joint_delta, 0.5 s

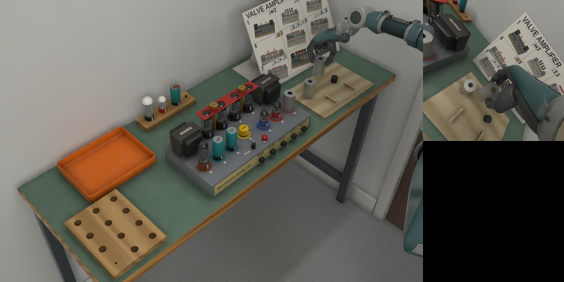R joints 60 94 -69 65 112 -48 -29, 435 -682 143, 0 -1 -100, 99 -13 0, 33, tips 15 22 124, 24 71 126, 6 70 125, -10 41 57, -22 41 51. Torso joints 672. Base. Camera 267 808 1175, 26 -66 -70, -93 -36 0

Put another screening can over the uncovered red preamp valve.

R543518592701312408759485t502520495i499489498m501490497r500502499l500501499 T497
